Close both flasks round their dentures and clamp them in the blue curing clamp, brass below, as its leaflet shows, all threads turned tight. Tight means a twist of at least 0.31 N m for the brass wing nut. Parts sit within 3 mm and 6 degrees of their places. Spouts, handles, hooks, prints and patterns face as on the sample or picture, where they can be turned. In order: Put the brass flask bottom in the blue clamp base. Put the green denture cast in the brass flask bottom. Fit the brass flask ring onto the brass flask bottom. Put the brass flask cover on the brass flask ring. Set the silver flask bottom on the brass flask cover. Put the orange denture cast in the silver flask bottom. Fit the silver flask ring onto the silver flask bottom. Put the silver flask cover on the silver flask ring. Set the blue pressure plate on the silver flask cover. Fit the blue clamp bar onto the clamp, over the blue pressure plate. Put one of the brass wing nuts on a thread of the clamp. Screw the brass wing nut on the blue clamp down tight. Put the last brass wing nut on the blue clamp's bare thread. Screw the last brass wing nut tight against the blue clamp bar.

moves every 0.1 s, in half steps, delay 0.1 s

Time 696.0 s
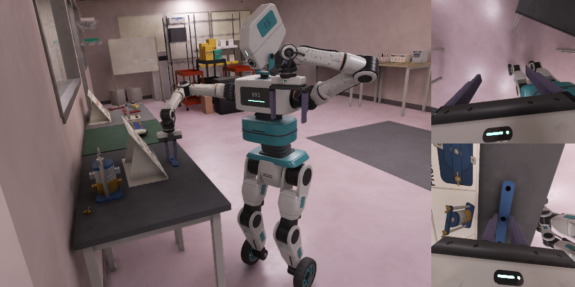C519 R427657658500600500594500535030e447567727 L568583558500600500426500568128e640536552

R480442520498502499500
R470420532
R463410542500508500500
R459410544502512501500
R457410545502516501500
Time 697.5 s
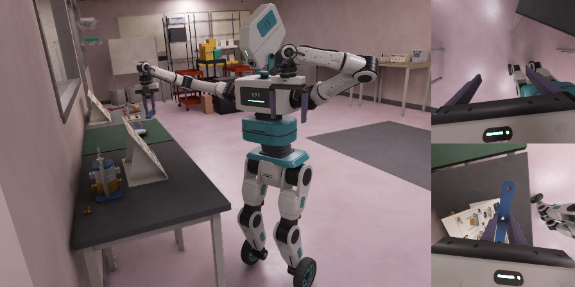C519 R397594691501600500600499502030e451558732 L568582558500600500426500568128e640536552

R485466516e505470491
R494486505
R497492500
hold
hold
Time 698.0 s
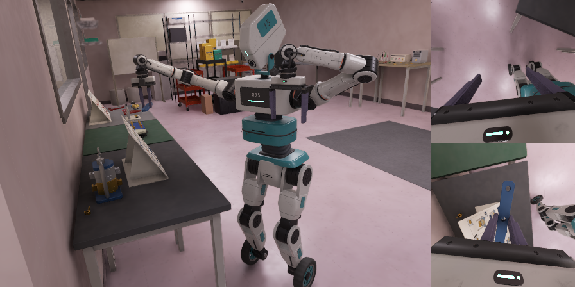C519 R393586695501600500600499502030e452550730 L568583558500600500426500568128e640536552

B501500501
B506500508
B515500521
R499496494 B524501536
R499498492 L499502494 B533502550
R501496493 L503502497 B540502560
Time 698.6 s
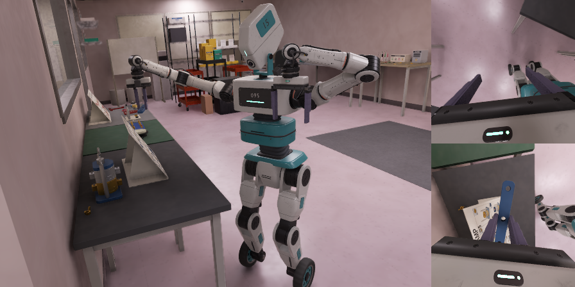C519 R388586680500600500600500508030e444550718 L571582554500600499422500563128e643536552

B545502566
R500496497 B546503569
L502500499 B546503568
B543503564
R503496501498500501500 B538502557
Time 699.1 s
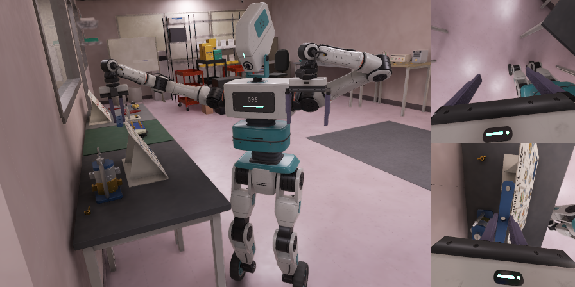C519 R375586613501600501594499533030e420550664 L584583538500600500409500542128e654536554

R502496503 B531502547
B522501535
R501494506 B513500520
hold
R499496507 L497498503
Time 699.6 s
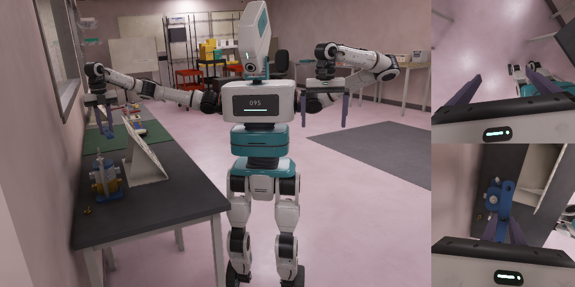C519 R376586569500600501588500548030e412550628 L594583529500600500404500526128e661536557

hold
hold
hold
hold
hold
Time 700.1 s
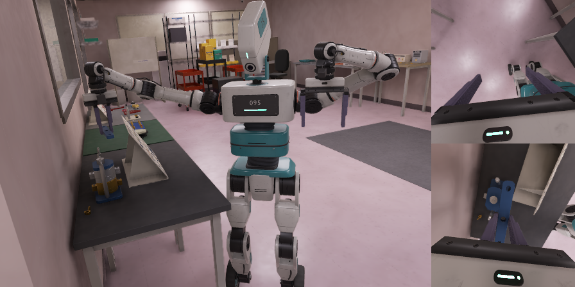C519 R376586571500600500588500548030e412551628 L594582529500600500404500526128e661536557

R492508502500502500500
R481524502500506500500
R470542503500512500500
R461552502500514500500
R458556504
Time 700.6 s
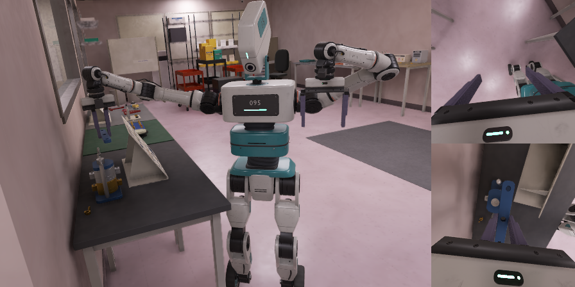C519 R372592571500600500590500543030e411552628 L594582529500600500404500526128e661536557

R461554502499504503500
R472542502499502503500
R485526500
R496510500
hold
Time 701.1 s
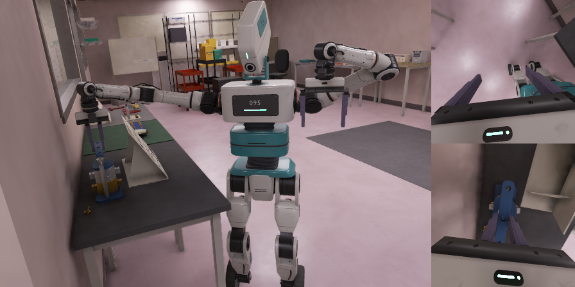C519 R363605571500600500592500539030e410556627 L594582529500600500404500526128e661536557

hold
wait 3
R501496502
R501494502
hold
hold
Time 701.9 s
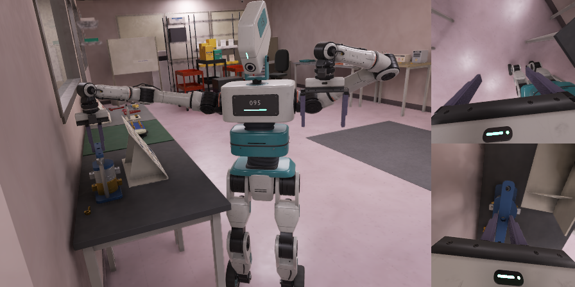C519 R363606572500600500592500539030e410557628 L594582529500600500404500526128e661536557

hold
R500498500
R500500500
R500502500
R498502501
R498502501
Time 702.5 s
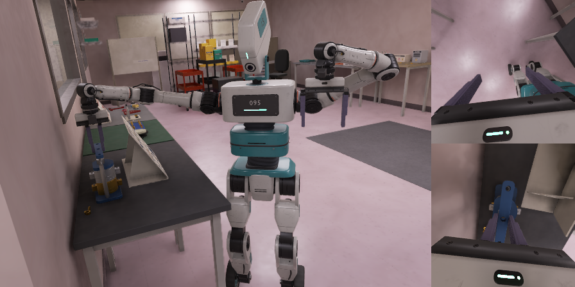C519 R363607572500600500592500539030e410557627 L594582529500600500404500526128e661536557

R500504500
R502506499
R502506499
R500506500
R500508500
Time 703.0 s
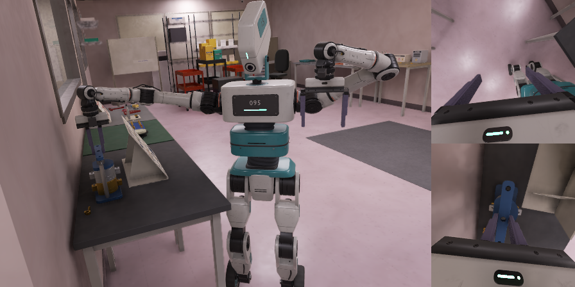C519 R362609572500600500592500539030e410558628 L594582529500600500404500526128e661536557

R501508502
R503506501
R502506499
R500506500
R500506500
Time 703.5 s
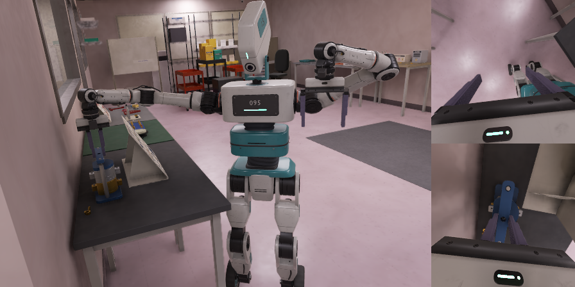C519 R362612572500600500592500539030e410559628 L594582529500600500404500526128e661536557

R503506501
R503506501
R500506500
R500504500
hold
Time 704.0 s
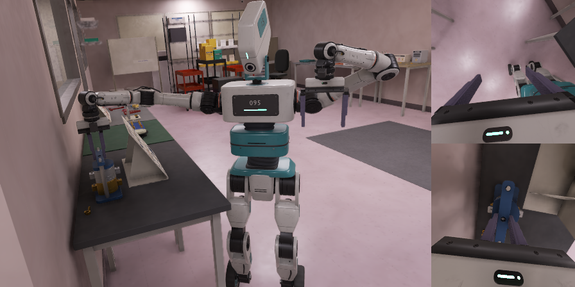C519 R362615572500600500592500539030e410560629 L594582529500600500404500526128e661536557

R500500500
hold
hold
R500496500
hold
hold
hold
R500500500500500500510
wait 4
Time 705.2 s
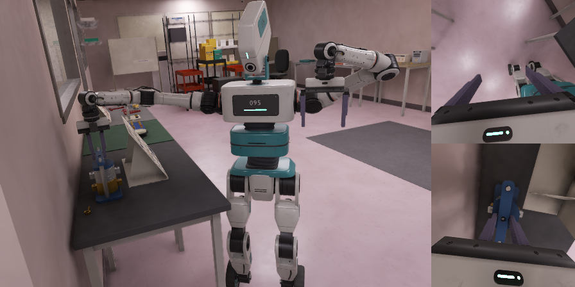C519 R362615572500600500592500539040e410560629 L594582529500600500404500526128e661536557

hold
R500494500
R503476501
R503464501500490500500
R501468502500468500500
R500474500500454500500
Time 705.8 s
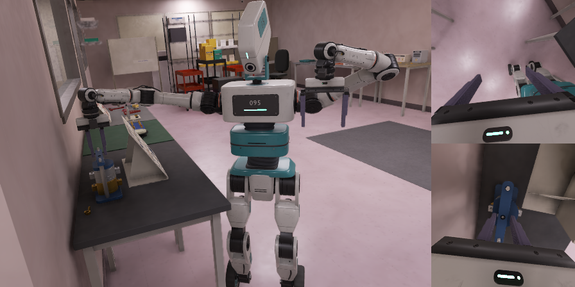C519 R363610572500600500591500542040e410559628 L594582529500600500404500526128e661536557

R500476500502450499500
R500480500500460500500
R500490500500480500500
R500498500500494500500
R500502500
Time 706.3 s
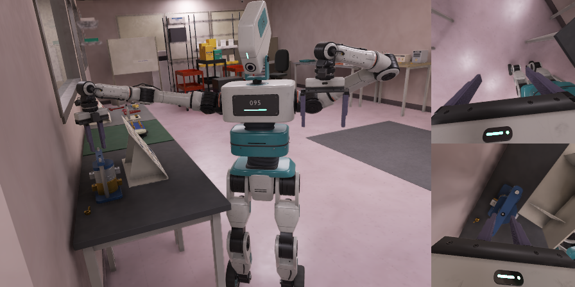C519 R363604572500600500570500572040e410557627 L594582529500600500404500526128e661536557

hold
hold
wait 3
B500500503
B500500514
R499500498 B500500531
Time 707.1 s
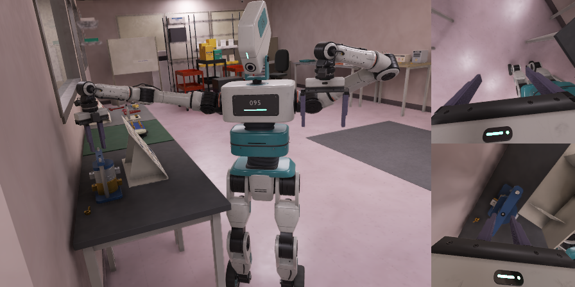C519 R363605571500600500569500573040e410557625 L595582530500600500403500526128e662536559

R500500496 B500500547
B500500557
R501500497 L503500501 B500500562
B500500560
B500500552
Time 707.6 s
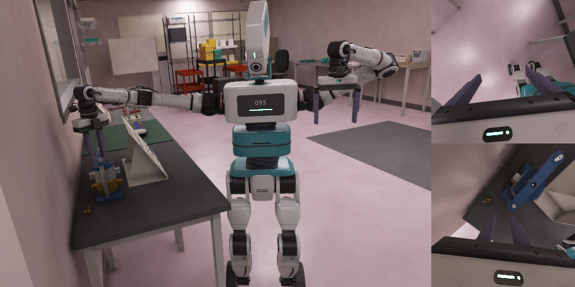C519 R375605538500600500555500584040e412556601 L610582539500600500400500508128e671536579

B500500539
R498500502 B500500523
L498500498
R497500504
hold
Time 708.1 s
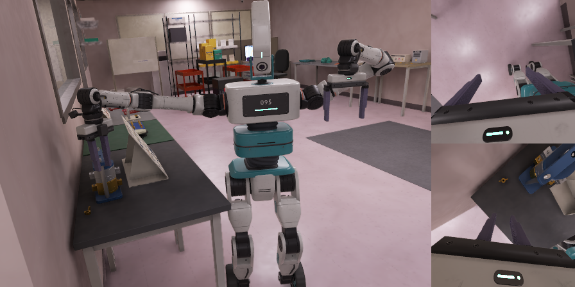C519 R387605517500600500544500590040e416556584 L621582548500600500400500495128e676536595

R500500500
hold
L500500500
hold
hold
R492514503500482500500
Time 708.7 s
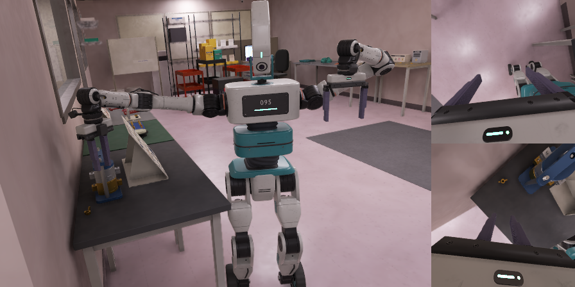C519 R387605518500600500544500590040e416557585 L620582548500600500400500496128e675536594

R487528506500464500497
R483536508500454500500
R481536508500448500500
R483534508500444500500
R485532508500444500500
